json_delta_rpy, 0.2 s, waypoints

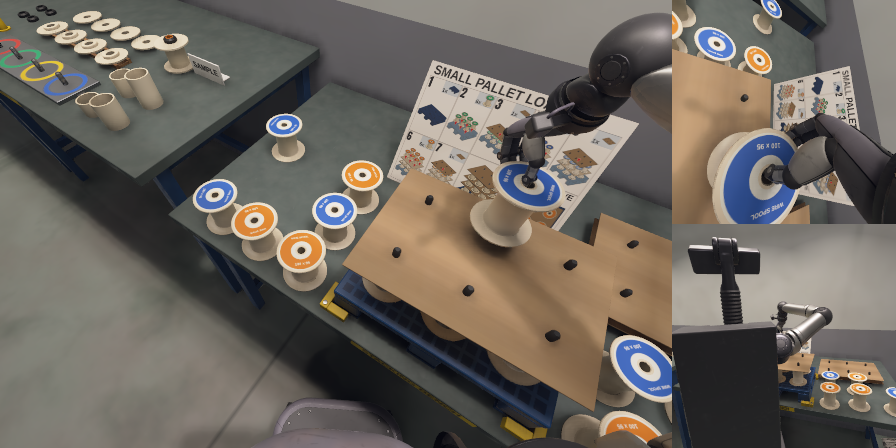R 470 -249 286, -30 -13 -94, 91 24 -32, 18, tips 13 16 104, 18 50 105, 4 45 105, -11 45 101. Base. Camera 123 3 634, 57 4 -82, 7 -100 0

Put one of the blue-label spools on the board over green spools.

{"arm": {"position": {"x": -0.4, "y": -0.2, "z": -9.2}, "rotation": {"roll": -0.4, "pitch": -1.0, "yaw": 0.0}, "grip": 0.04, "thumb": {"thumb_x": -0.1, "thumb_y": 13.6, "thumb_z": -2.8}, "index": {"index_x": -0.3, "index_y": -5.7, "index_z": -1.8}, "middle": {"middle_x": 0.2, "middle_y": -4.6, "middle_z": -2.0}, "ring": {"ring_x": 0.8, "ring_y": -0.8, "ring_z": 0.1}}}
